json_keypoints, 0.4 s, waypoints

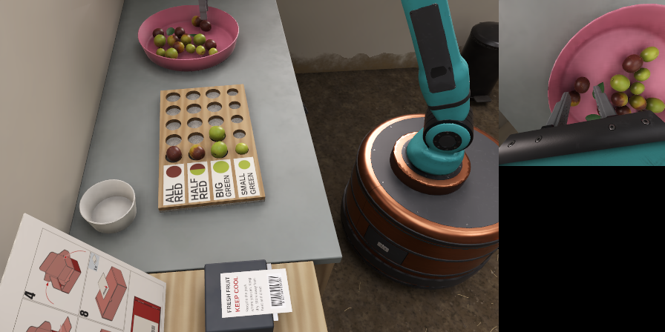R 839 -285 73, 0 0 -100, 0 100 0, 43. Camera 703 902 721, -1 -64 -77, -100 1 0
{"arm": {"points": [839.2, -285.8, 192.5, 838.9, -316.9, 72.4, 838.7, -254.0, 72.6]}}

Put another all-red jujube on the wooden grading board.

{"arm": {"points": [838.7, -285.2, 148.8, 838.4, -316.3, 28.7, 838.2, -253.4, 28.9]}}
